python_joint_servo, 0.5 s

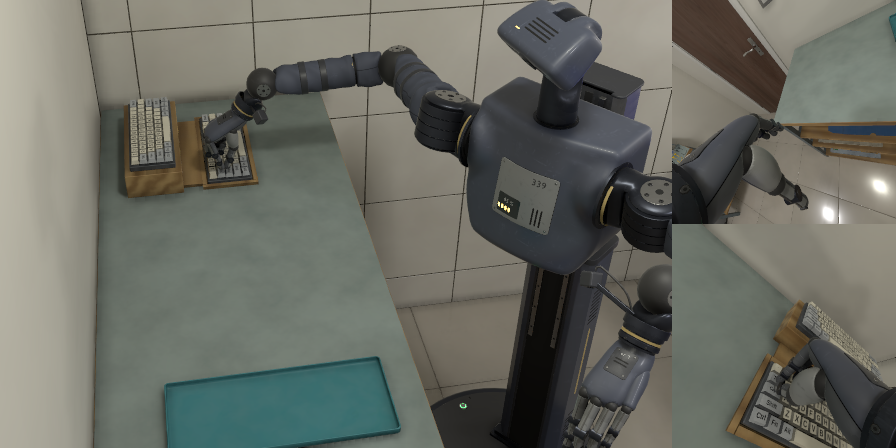R joints 103 129 -106 88 84 -48 -4, 201 -756 45, 0 0 -100, 80 -60 0, 0, tips 14 38 125, 17 50 125, 6 43 72, -9 40 64, -21 39 58. L joints 79 84 -59 125 76 -79 41, 460 349 224, 0 0 -100, -100 0 0, 96, tips 15 12 123, 21 -106 124, 4 -106 125, -13 -107 122, -28 -104 102. Torso joints 683. Base. Camera 1397 694 1284, -59 -54 -61, -68 74 1
right.servo_j([1.805, 2.254, -1.846, 1.536, 1.470, -0.829, -0.073])
right.gripper.move(0.000)
right.move_thumb(0.014, 0.038, 0.125)
right.move_index(0.017, 0.050, 0.125)
right.move_middle(0.006, 0.043, 0.072)
right.move_ring(-0.009, 0.040, 0.064)
right.move_little(-0.021, 0.039, 0.058)
left.servo_j([1.384, 1.459, -1.033, 2.180, 1.333, -1.382, 0.719])
left.gripper.move(0.096)
left.move_thumb(0.015, 0.012, 0.123)
left.move_index(0.021, -0.106, 0.124)
left.move_middle(0.004, -0.106, 0.125)
left.move_ring(-0.013, -0.107, 0.122)
left.move_little(-0.028, -0.104, 0.102)
torso.move(0.683)
base.move(0.000, 0.000, 0.000)

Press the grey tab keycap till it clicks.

right.servo_j([1.830, 2.220, -1.908, 1.487, 1.476, -0.786, -0.082])
right.move_thumb(0.015, 0.041, 0.124)
right.move_index(0.017, 0.047, 0.124)
right.move_ring(-0.010, 0.040, 0.064)
left.servo_j([1.385, 1.449, -1.034, 2.179, 1.327, -1.389, 0.725])
